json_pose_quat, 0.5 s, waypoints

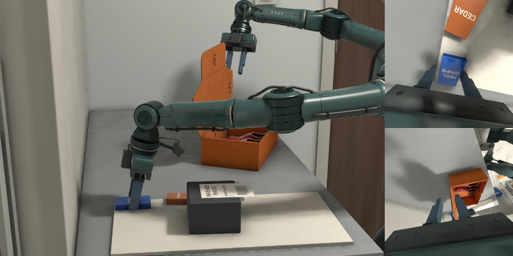R 600 -240 206, 0 52 -85, -100 -1 -1, 30. L 653 434 26, 20 9 -98, -44 90 -1, 58. Base. Camera 80 1605 600, 32 -90 -30, -94 -34 -1
{"right": {"position": [0.600, -0.240, 0.206], "rotation": [0.194, -0.685, 0.676, 0.190], "gripper": 0.030}, "left": {"position": [0.653, 0.434, 0.026], "rotation": [0.109, -0.224, 0.968, 0.020], "gripper": 0.058}, "base": [0.000, 0.000, 0.000]}

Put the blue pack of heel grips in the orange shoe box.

{"right": {"rotation": [0.193, -0.685, 0.676, 0.190]}, "left": {"rotation": [0.109, -0.225, 0.968, 0.020], "gripper": 0.052}}
